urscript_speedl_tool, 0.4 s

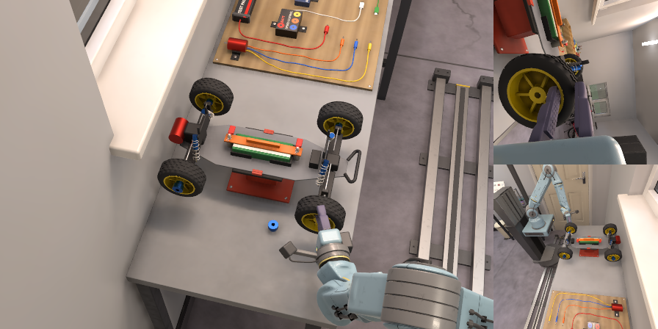R 138 1120 623, -15 2 99, 1 -100 2, 21. Base. Camera 1301, -1 83 55, 100 2 0

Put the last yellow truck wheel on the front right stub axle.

speedl(in_tool([-0.002, 0.001, 0.006, 0.02, 0.01, 0.00]), a=5)
rq_move(216)
set_base([0.000, 0.000, 0.000])
